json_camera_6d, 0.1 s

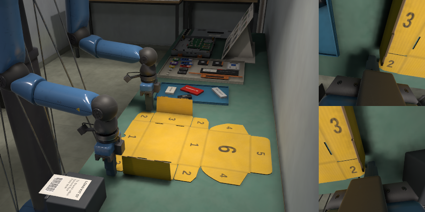R -149 202 989, 2 88 47, -24 46 -85, 0. L -42 4 1355, 2 88 47, -25 46 -85, 0. Base. Camera 657, -2 -88 -47
{"right": {"position": [-0.149, 0.202, 0.989], "rotation": [0.970, 0.102, -0.222, -0.244, 0.463, -0.852], "gripper": 0.000}, "left": {"position": [-0.042, 0.004, 1.355], "rotation": [0.969, 0.102, -0.225, -0.246, 0.463, -0.851], "gripper": 0.000}, "base": [0.000, 0.000, 0.000]}

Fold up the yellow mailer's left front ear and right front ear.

{"right": {"position": [-0.149, 0.201, 0.989], "rotation": [0.969, 0.099, -0.224, -0.244, 0.462, -0.853], "gripper": 0.000}, "left": {"position": [-0.042, 0.003, 1.355], "rotation": [0.969, 0.099, -0.226, -0.246, 0.463, -0.852], "gripper": 0.000}, "base": [0.000, 0.000, 0.000]}
